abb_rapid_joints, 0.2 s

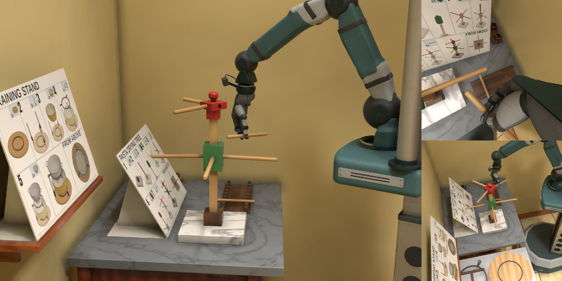R joints -5 19 110 51 45, 489 74 282, -45 38 -80, 62 -51 -59, 7, tips 16 35 124, 21 57 125, 3 57 125. Torso joints 695. Base. Camera -419 1698 754, 52 -81 -26, -84 -54 0
MoveAbsJ [-5.3,18.6,109.9,50.8,44.9], vmax, fine, tool0;
g_MoveTo 7.1;
Set_thumb [15.5,35.1,124.2];
Set_index [20.6,57.4,125.2];
Set_middle [3.5,56.9,125.3];
Set_torso [694.9];
Set_base [0.0,0.0,0.0];

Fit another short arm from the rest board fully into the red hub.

MoveAbsJ [-9.1,14.0,106.1,59.7,40.7], vmax, fine, tool0;
g_MoveTo 0.0;
Set_thumb [16.3,47.5,120.6];
Set_index [20.7,49.7,122.6];
Set_middle [3.9,52.8,123.6];
Set_base [-0.2,0.0,0.0];
